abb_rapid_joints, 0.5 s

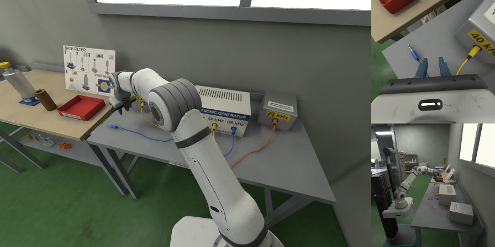R joints -46 42 67 5 46 -12, 575 550 94, 25 35 -90, 82 -58 0, 28. Torso joints 390. Base. Camera 6 159 576, 72 8 -69, 11 -99 0
MoveAbsJ [-45.8,42.2,66.8,5.1,45.9,-11.8], vmax, fine, tool0;
g_MoveTo 28.4;
Set_torso [389.7];
Set_base [0.0,0.0,0.0];

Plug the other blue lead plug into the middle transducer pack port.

MoveAbsJ [-47.8,45.5,64.9,15.5,48.7,-37.7], vmax, fine, tool0;
Set_base [-0.1,0.0,0.0];
